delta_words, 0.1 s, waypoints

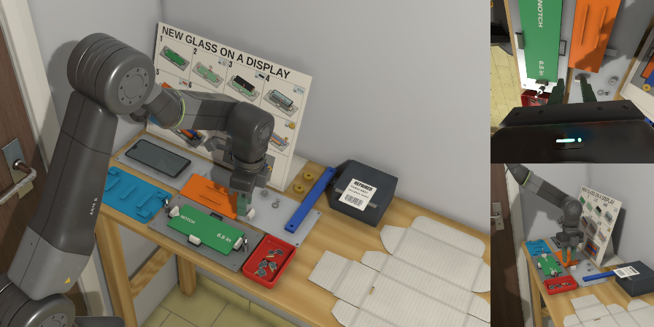R 20 996 899, -5 100 -5, 30 7 95, 31. Camera 1051, 2 69 72, 100 -2 0

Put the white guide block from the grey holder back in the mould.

R right 9 down 2 away 5 tipaway 1 cw 7 tipright 2
